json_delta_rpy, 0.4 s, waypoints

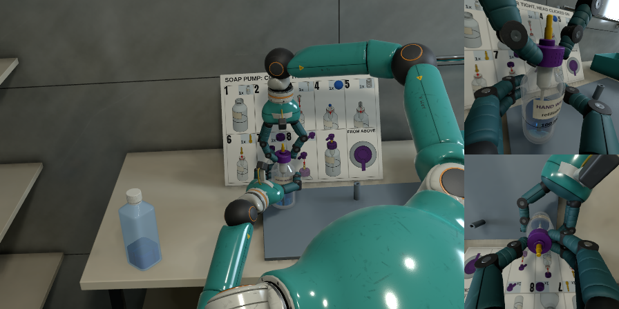R 589 -241 955, 2 2 -100, 55 83 3, 29, tips 0 -28 145, 12 17 146, -12 19 147. L 594 -249 893, 44 -89 -9, -90 -44 0, 47, tips 0 34 145, 12 -30 146, -12 -32 146. Base. Camera -578 674 1768, 73 -48 -48, -58 -81 -7

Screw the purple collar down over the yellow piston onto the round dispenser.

{"right": {"position": {"x": -0.5, "y": -0.7, "z": 0.1}, "rotation": {"roll": -0.2, "pitch": 0.1, "yaw": 0.1}, "grip": 0.22, "thumb": {"thumb_x": 0.0, "thumb_y": -1.6, "thumb_z": 0.0}, "index": {"index_x": 0.0, "index_y": 0.6, "index_z": 0.6}, "middle": {"middle_x": 0.0, "middle_y": 0.6, "middle_z": 0.6}}, "left": {"position": {"x": 0.9, "y": 1.2, "z": 0.0}, "rotation": {"roll": -0.1, "pitch": 0.1, "yaw": 0.1}, "grip": 0.26, "thumb": {"thumb_x": 0.0, "thumb_y": -24.4, "thumb_z": -7.2}, "index": {"index_x": 0.0, "index_y": 20.0, "index_z": -5.1}, "middle": {"middle_x": 0.0, "middle_y": 16.9, "middle_z": -3.9}}, "base": {"forward": 0.0, "left": 0.2, "turn_left": 0.0}}
